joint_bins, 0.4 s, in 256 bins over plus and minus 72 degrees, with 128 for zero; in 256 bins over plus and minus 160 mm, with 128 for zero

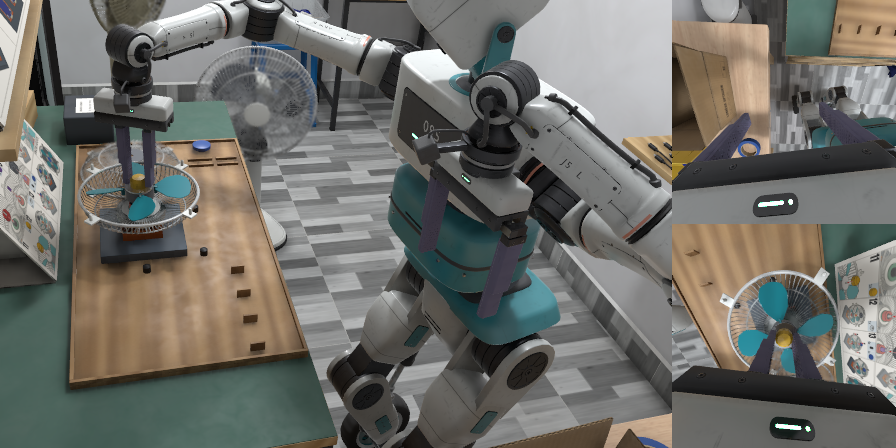R joints 107 42 -106 71 -77 90 150, 561 -319 148, 1 0 -100, 84 -54 1, 30. L joints 137 67 -93 123 130 -112 64, 281 279 307, 0 0 -100, 0 -100 0, 128. Torso joints 334. Base. Camera 788 804 865, -42 -70 -58, -89 45 10

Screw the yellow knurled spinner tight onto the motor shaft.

128 128 127 127 129 128 152 41 128 128 128 128 128 128 128 255 128 128 128 128
